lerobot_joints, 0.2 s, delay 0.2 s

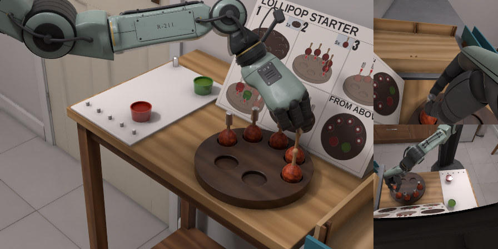R joints 59 52 47 -31 -66 86, 437 -759 966, 33 -29 -90, -67 -74 0, 4, tips 20 38 149, 21 70 150, 8 53 80, -13 50 71. Torso joints 660. Camera -548 -942 1602, 76 34 -56, 42 -91 2
{"j1.pos": 59.2, "j2.pos": 51.7, "j3.pos": 46.5, "j4.pos": -31.0, "j5.pos": -66.2, "j6.pos": 86.3, "grip.pos": 3, "thumb_x.pos": 19.5, "thumb_y.pos": 38.4, "thumb_z.pos": 148.7, "index_x.pos": 21.4, "index_y.pos": 69.6, "index_z.pos": 150.4, "middle_x.pos": 7.9, "middle_y.pos": 53.1, "middle_z.pos": 80.3, "ring_x.pos": -13.1, "ring_y.pos": 50.3, "ring_z.pos": 71.5, "t1.pos": 660.1}

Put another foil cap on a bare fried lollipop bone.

{"j1.pos": 59.1, "j2.pos": 51.5, "j3.pos": 44.1, "j4.pos": -31.7, "j5.pos": -64.1, "j6.pos": 87.9, "grip.pos": 0, "thumb_x.pos": 20.5, "thumb_y.pos": 43.9, "thumb_z.pos": 147.5, "index_x.pos": 21.7, "index_y.pos": 64.9, "index_z.pos": 149.0, "middle_x.pos": 7.8, "middle_y.pos": 53.1, "middle_z.pos": 80.0, "ring_x.pos": -13.1, "ring_y.pos": 49.5, "ring_z.pos": 72.2, "t1.pos": 660.1}
